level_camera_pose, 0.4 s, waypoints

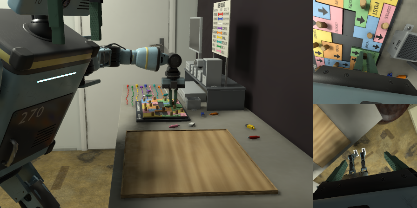R -146 30 647, 0 100 0, -38 0 -93, 110. L 84 398 1636, 0 100 1, 100 0 5, 12. Base. Camera 444, 0 24 97, 100 0 0
R464507412500600500462500407110 L521600659500600501600500505012 B500500500

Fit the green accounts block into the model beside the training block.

L521601659500600501600499505000
